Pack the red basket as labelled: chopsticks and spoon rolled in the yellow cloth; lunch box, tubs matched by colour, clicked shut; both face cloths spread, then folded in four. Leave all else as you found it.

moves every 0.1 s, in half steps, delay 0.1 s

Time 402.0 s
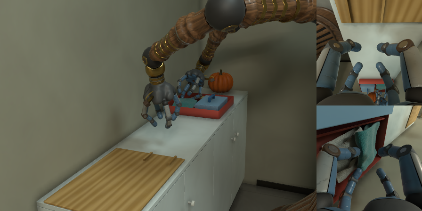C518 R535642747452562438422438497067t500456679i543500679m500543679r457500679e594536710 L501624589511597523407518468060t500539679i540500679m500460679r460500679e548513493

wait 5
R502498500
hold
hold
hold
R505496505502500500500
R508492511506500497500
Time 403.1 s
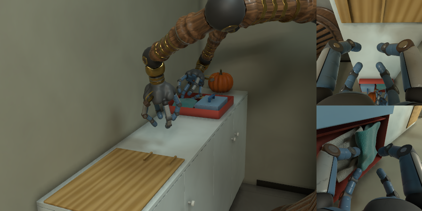C518 R535642747453563439422438497068t500456679i543500679m500543679r457500679e593536709 L501624589511597523407518468060t500539679i540500679m500460679r460500679e548513493

R510486515508500497500
R510482517510500497500
R508478515515500494500
R506472511521500489500e479478460
R505470505523500489500e477476447
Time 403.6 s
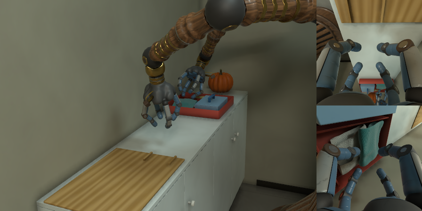C518 R537638752455571446419442490068t500456679i543500679m500543679r457500679e590530703 L501624589511597523407518468060t500539679i540500679m500460679r460500679e548513493

R502468502523500489500
R500470498525500489500
R497472494525500489500
R492472489522500487500
R490476485522498487500
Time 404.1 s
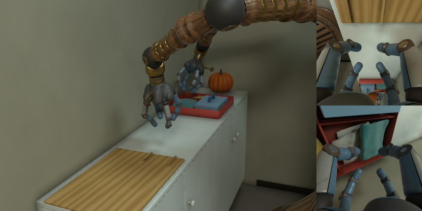C518 R537630752464586464413454479068t500456679i543500679m500543679r457500679e584522685 L501624589511597523407518468060t500539679i540500679m500460679r460500679e548513493

R487476481523498489500
R487476478523500489500
R487478478522500487500
R487478478522500487500
R489480477522500487500
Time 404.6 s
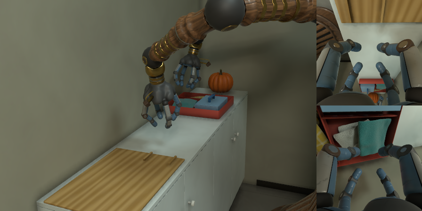C518 R533624747475595483409470470068t500456679i543500679m500543679r457500679e581519665 L501624589511597523407518468060t500539679i540500679m500460679r460500679e548513493

R487480478521498487500
R489482481519498489500
R492484485517500492500
R494488487513500494500
R495490491510500497500
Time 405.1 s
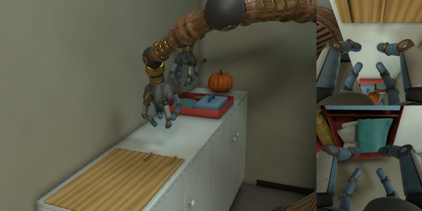C518 R530620742484599500407485466068t500456679i543500679m500543679r457500679e582520650 L501624589511597523407518468060t500539679i540500679m500460679r460500679e548513493

R499496496504500497500
R502498500
hold
hold
R506496499t500498500i503500500m500503500r497500500 L504496499t500503500i503500500m500498500r497500500
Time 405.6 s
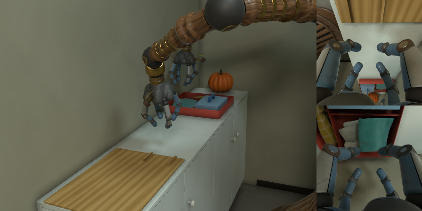C518 R529619742486599503407488466068t500456679i543500679m500543679r457500679e582520649 L501624589511597523407518468060t500539679i540500679m500460679r460500679e547513493

R512492496t500492500i508500500m500508500r492500500 L506494499t500509500i508500500m500492500r492500500
R518490496500500498500t500487500i513500500m500513500r487500500 L506490499t500514500i513500500m500487500r487500500
R520488495t500484500i516500500m500517500r484500500 L508488499t500516500i517500500m500483500r483500500
R522486495500500498500t500483500i518500500m500518500r482500500 L508486499t500517500i518500500m500482500r482500500
R524486495500500498500t500483500i518500500m500518500r482500500 L510486499t500517500i518500500m500482500r482500500
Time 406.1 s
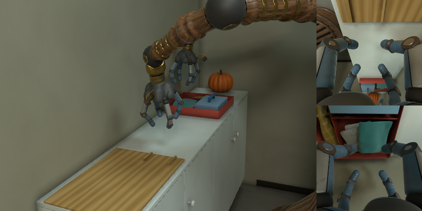C518 R532617740487599503407489466099t500440679i558500679m500558679r442500679e583518646 L502622589511597523407518468091t500556679i555500679m500445679r445500679e548512492

R526486495t500483500i519500500m500518500r481500500 L510486497t500517500i518500500m500482500r482500500
R523486493499500496500t500483500i518500500m500518500r481500500 L508486497t500517500i518500500m500481500r482500500
R523486493t500483500i518500500m500518500r482500500 L508486497t500517500i518500500m500481500r482500500
R524486495t500483499i518500499m500518499r482500499 L508486499t500517500i518500500m500482500r482500500
R526486495500500498500t500483499i518500499m500518499r482500499 L510484499t500518500i518500500m500482500r482500500
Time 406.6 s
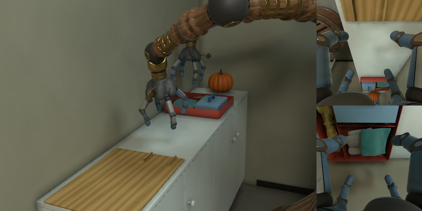C518 R538614738489599503407491466155t500412680i587500680m500586679r413500680e583515643 L504619588511597523407518468148t500584679i583500680m500416679r417500679e550510490

R523484493499500496500t500483500i518500500m500518500r482500500 L510484499t500513500i518500499m500482500r482500500e502492498
R523486493t500487500i515500500m500515500r486500500e500504488 L510484497t500517499i518500499m500482499r482500499e500494500
R524486495502500498500i508500500 L510486499t500511499e502494498
R526488495501500496500t500497500 L510486499t500507500e502496498
R524486495 L508486497t500502500m500499500e502496498
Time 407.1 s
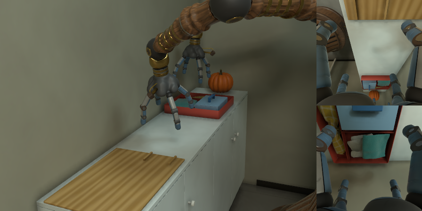C518 R544610737491600503406493466196t500391679i610500679m500610679r390500679e584514638 L506615587511597523407518468195t500608679i609500679m500391678r391500678e551506489

R526488495 L508486497e502496498
R525488493498500498500 L510486499e502496498
R525488493 L510486499e502498498
R526488495499500496500 L510486499e502498498
R525488493 L510484499e502498498
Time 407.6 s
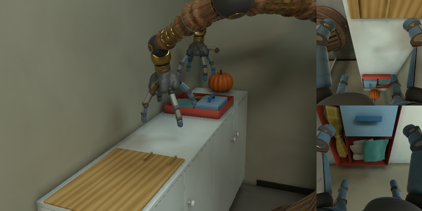C518 R551607735493600502406494466196t500390679i610500679m500610679r390500679e585512635 L507612586511597523407518468195t500610679i610500679m500390678r390500678e552504487

R525490493 L508484499e502496498
R525490493500500498500 L508486497e502496498
R527492492 L510486497e500496502
R527492492498500498500 L510486499e500496502
R527492492 L510486499e502500498
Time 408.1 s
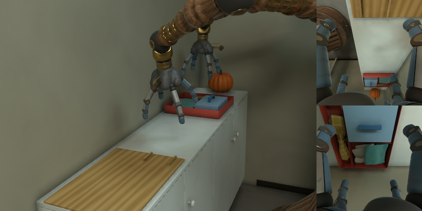C518 R557605732495600502406496466196t500390679i610500679m500610679r390500679e586510632 L509609585511597523407518468195t500610679i610500679m500390678r390500678e554501486

R525490493500500498500 L508486499e500498500
R525492493 L510488499e500498500
R525492493498500498500 L510486499e502496498
R527492492498500498500 L510484497e503496496
R527492492 L508486499e502498498
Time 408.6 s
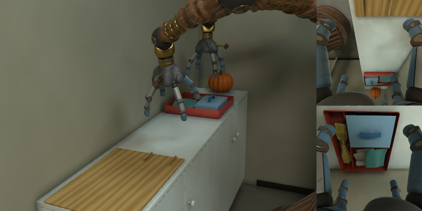C518 R563602730496600501406497466196t500390679i610500679m500610679r390500679e587508629 L511605584511597523407518468195t500610679i610500679m500390678r390500678e555499485

R525492493500500498500 L508486499e502500498
R525492493 L510484497e502496500
R527492492500500498500 L510484497e502494500
R527490492497500496500 L510486499e502498498
R526492495 L510486499e502498498
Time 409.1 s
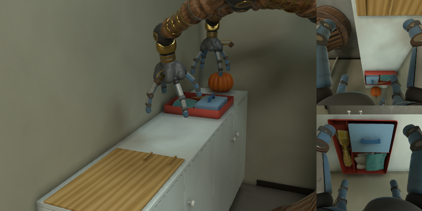C518 R570600727498600501406498466196t500390679i610500679m500610679r390500679e588506626 L513602584511597523407518468195t500610679i610500679m500390678r390500678e557497483

R526494495 L510486499e502498498
R525492493500500498500 L510486499e502494500
R523492493 L508488497
R521494493 L508488497
R516494496 L506490499
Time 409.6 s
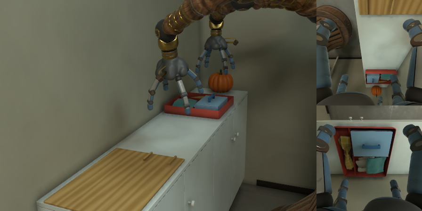C518 R576599725499600500406500466196t500390679i610500679m500610679r390500679e589505624 L514599583511597523407518468195t500610679i610500679m500390678r390500678e558494482

R512496498 L506494501
L504496501
hold
hold
hold
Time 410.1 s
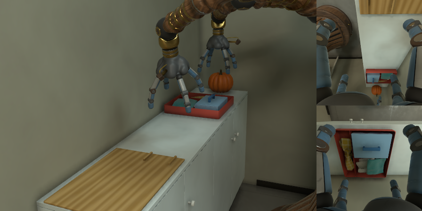C518 R578598725499600500406500466196t500390679i610500679m500610679r390500679e589505624 L515598583511597523407518468195t500610679i610500679m500390678r390500678e558494482

hold
hold
hold
hold
hold
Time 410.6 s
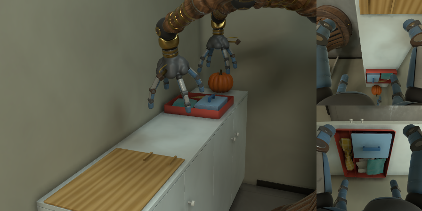C518 R578598725500600500406500466196t500390679i610500679m500610679r390500679e589505624 L515598583511597523407518468195t500610679i610500679m500390678r390500678e558494482

done
